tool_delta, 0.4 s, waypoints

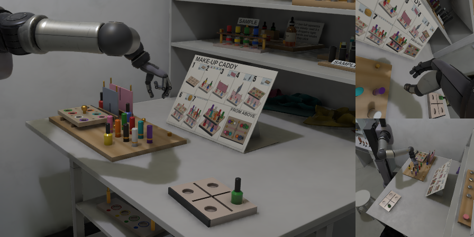R -59 377 1482, 1 100 -1, 100 -1 1, 25, tips 12 20 104, 20 58 105, 5 59 105, -8 34 55. Base. Camera 1327, 1 30 96, 100 -2 0

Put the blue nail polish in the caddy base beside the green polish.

R652423507501500493500t500500500i500500500m500500500r500500500 B500500500
